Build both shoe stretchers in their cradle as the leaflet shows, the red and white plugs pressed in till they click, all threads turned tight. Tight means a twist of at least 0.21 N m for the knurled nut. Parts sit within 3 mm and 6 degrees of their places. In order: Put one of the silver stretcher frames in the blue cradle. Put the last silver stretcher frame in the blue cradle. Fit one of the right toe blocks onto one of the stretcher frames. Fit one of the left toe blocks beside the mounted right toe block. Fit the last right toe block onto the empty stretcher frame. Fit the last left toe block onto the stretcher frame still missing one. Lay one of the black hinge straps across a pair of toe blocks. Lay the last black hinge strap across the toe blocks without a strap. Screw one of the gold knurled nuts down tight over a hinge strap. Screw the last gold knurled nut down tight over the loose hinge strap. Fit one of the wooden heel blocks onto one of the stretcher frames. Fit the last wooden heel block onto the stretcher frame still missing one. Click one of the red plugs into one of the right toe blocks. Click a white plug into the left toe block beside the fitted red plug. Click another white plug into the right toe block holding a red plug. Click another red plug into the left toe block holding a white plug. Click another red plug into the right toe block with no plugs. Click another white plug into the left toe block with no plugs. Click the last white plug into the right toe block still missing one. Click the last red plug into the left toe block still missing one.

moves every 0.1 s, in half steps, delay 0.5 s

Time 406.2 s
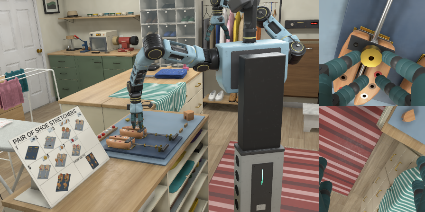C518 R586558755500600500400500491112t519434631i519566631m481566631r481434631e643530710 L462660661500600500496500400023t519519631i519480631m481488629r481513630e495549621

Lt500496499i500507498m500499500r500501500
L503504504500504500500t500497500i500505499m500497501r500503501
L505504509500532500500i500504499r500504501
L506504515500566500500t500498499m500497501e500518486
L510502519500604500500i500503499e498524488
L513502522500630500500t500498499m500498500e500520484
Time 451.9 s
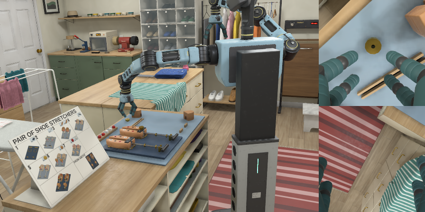C518 R587558779500600500400500491112t519434631i519566631m481566631r481434631e642530731 L442668728500600500589500547035t519526631i519475631m481474631r481525631e484576674

L502516498
L502512498t500494499i500504500r500494499
Lt500496499i500504500m500504500
Lt500500499i500504500m500504500r500497500
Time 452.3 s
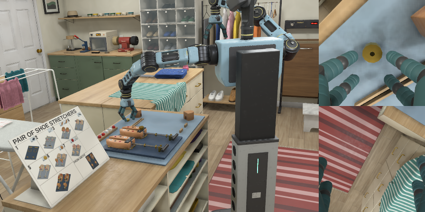C518 R587558779500600500400500491112t519434631i519566631m481566631r481434631e642530731 L442674728500600500589500546035t519526631i519475631m481474631r481525631e484578678

Lt500495499i500507498m500507498r500493498
Lt500489497i500515495m500514495r500485495
Lt500484494i500521491m500519491r500479491
Lm500515493r500484492
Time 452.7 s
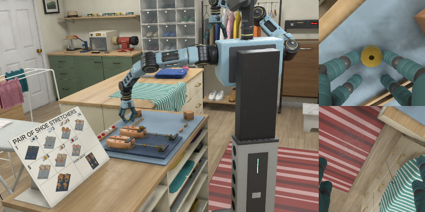C518 R587558779500600500400500491112t519434631i519566631m481566631r481434631e642530731 L442675728500600500589500547025t519520631i519479631m481480631r481519631e484579679

Lt500487496i500520493m500507498r500493497
L502490498t500490497i500517494m500504499r500496499
L502476498i500516494m500503499r500497499
L502454498t500492498i500514496m500501500r500499500
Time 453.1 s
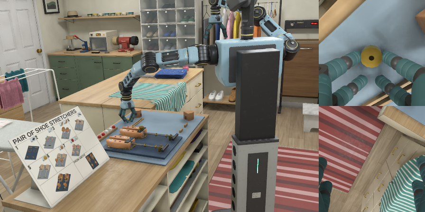C518 R587558779500600500400500491112t519434631i519566631m481566631r481434631e642530731 L442675728500600500589500546021t519518630i519480631m481492627r481506627e484579679

L502434498t500493498i500512496m500499500r500501500
L502410498t500494498i500510497m500497501r500502501
L502390498t500495499i500508498m500496502r500504502
L502368498t500496499i500507498m500496502r500504502
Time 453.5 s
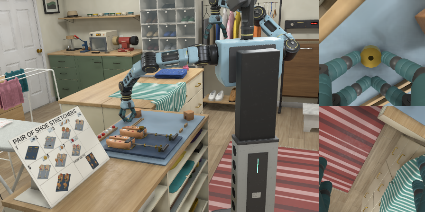C518 R587558779500600500400500491112t519434631i519566631m481566631r481434631e642530731 L442674728500600500589500546021t519517630i519480631m481493627r481506627e484578678

L502360498m500496501r500504501e502484454
L501392496t500496499i500506498m500497501r500503501
L503436496t500497500i500505499m500497501r500503501
Lt500496499i500507498m500499500r500501500
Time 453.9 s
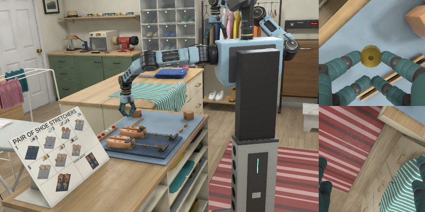C518 R587558779500600500400500491112t519434631i519566631m481566631r481434631e642530731 L442660728500600500589500546022t519518631i519480631m481490628r481508628e484575672

L502492498i500508498m500501500r500499500
Li500507498m500500499r500500499
Lt500497499i500506498m500499500r500501500
B499500500
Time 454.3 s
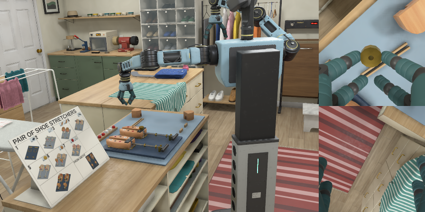C518 R587558779500600500400500491112t519434631i519566631m481566631r481434631e641531731 L442644728499600501589500546023t519518631i519479631m481486630r481512630e485573665

Lt500496499i500507498r500500501 B491498500
Lt500494498i500509497m500502499r500498499 B477494500
Li500510497m500504499r500496499 B462489499
Li500509497m500503499r500497499 B452486499
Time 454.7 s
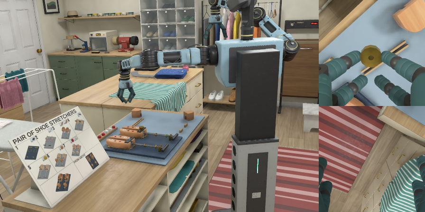C518 R587558779500600500400500491112t519434631i519566631m481566631r481434631e641531731 L442643728500600500589500546023t519518631i519479631m481486629r481512629e485573665

B448485499
Li500509498 B450486500
Lt500495499i500508498m500499501r500501500 B459489501
B475493500
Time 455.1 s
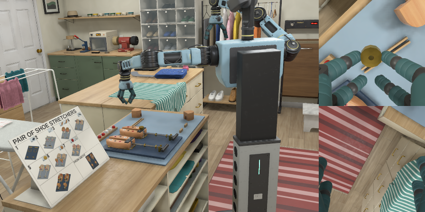C518 R590559770501600499400501492112t519434631i519566631m481566631r481434631e645530722 L446644718500600500589500546022t519518631i519480631m481488629r481510629e488572656

R519520537 Lt500496499i500507498m500498501r500502501
Lt500497499i500506499m500497501r500503501
R494504511 Li500505499m500497501r500504501
Lt500498499i500504499m500497501
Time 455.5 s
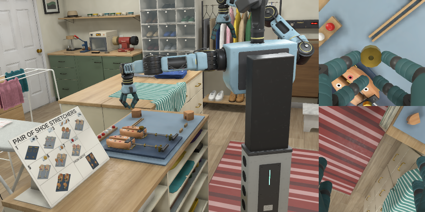C518 R597556746501600501400501492112t519434631i519566631m481566631r481434631e654531704 L452643696500600502589499546022t519518631i519479631m481488629r481509629e495573639

hold
Lt500497499i500506498m500500499r500499500
Lt500494498i500510497m500504498r500496499
R517508508 Lt500492498i500512496m500507498r500493498
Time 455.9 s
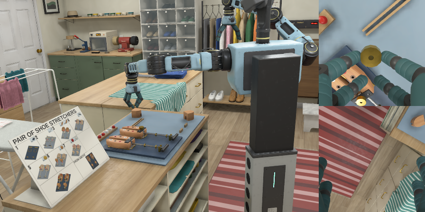C518 R599560752500600499400500492112t519434631i519566631m481566631r481434631e655532703 L454644700500600499589501546023t519518631i519479631m481485630r481513629e496573638

Li500513496m500507498r500493498
Li500512496m500504499r500496498
Lt500494498i500509497m500499500r500501500
Lt500496499i500507498m500496502r500504502
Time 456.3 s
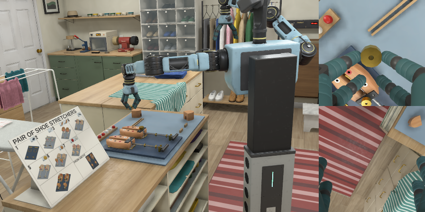C518 R598557747500600500400500491112t519434631i519566631m481566631r481434631e655531703 L453643696500600501589500546022t519518631i519480631m481485629r481512629e496572636

Lt500497499i500506498m500495502r500506502
Lt500498500i500505499m500495502r500505502
R508506503 L506500503500496500500i500504499m500496501r500504501
L503502494500482500500m500497501r500503501
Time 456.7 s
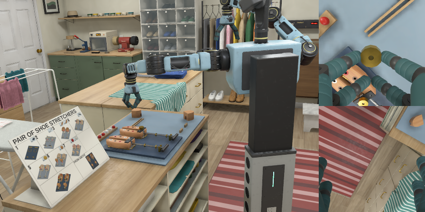C518 R599558749500600500400500492112t519434631i519566631m481566631r481434631e655531702 L453644698500600500589500546022t519518631i519480631m481491628r481507628e496573636

L500504482500460500500i500503499m500497500
L501506462500426500500t500498499r500502500
L501508446500394500500m500498500r500502500
L500510436500372500500r500501500
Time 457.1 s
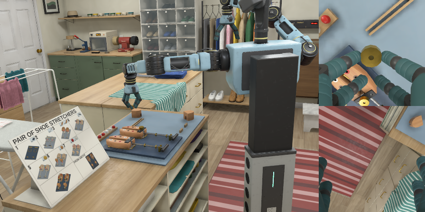C518 R599558748500600500400500492112t519434631i519566631m481566631r481434631e656531702 L454643698500600501589500546023t519519632i519479631m481485630r481513630e496573636

L501512432500362500500t500495498i500508498m500504499r500496499e513490445
L499512429500358500500t500492497i500513496m500509497r500491497e513492449
L499512429500356500500t500491497i500515495m500511496r500489496e515494450
L499512429500356500500i500514496m500507498r500493498
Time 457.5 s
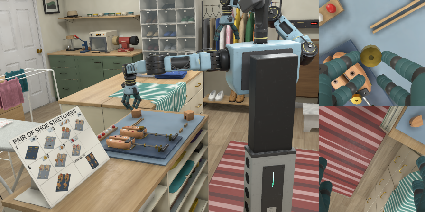C518 R599558748500600500400500492112t519434631i519566631m481566631r481434631e656530702 L453644693499600501570500572023t519519631i519479631m481483630r481515630e496571632

L499512429500356500500t500493498i500511496m500502500r500499500
L499510429500356500500t500495498i500509497m500497501r500503501
L499510429500356498500t500496499i500507498m500495502r500505502e517490462
L499510429500356498500t500497500i500506499m500494502r500505502e517492464
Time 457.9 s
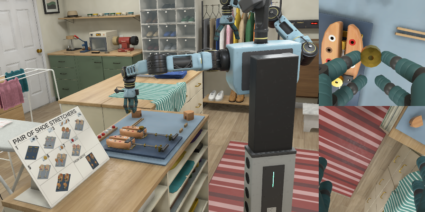C518 R599558748500600500400500492112t519434631i519566631m481566631r481434631e656531702 L453646682499600501502499600021t519518631i519480631m481490628r481508628e499569624

L499512429500356498500m500496501e519492464
L499512429500356500500e519492466
L501512430498356500500t500497499i500505499m500498501r500502501e516494472
L499510429500356500500i500504499m500498501r500503501e516492474
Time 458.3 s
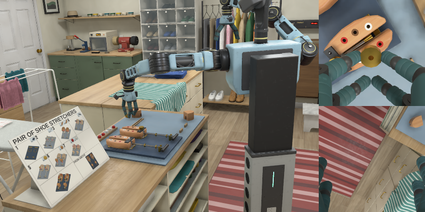C518 R599558748500600500400500492112t519434631i519566631m481566631r481434631e656531702 L452647670498600500432499573022t519518631i519480631m481489628r481509628e502567617

L499510429500356500500t500498499i500503499m500497501e515494476
L499510429500356500500e515494478
L501510430500356500500i500503499r500502500e515496478
L499512429500356500500i500505499m500501500r500501500e513498481
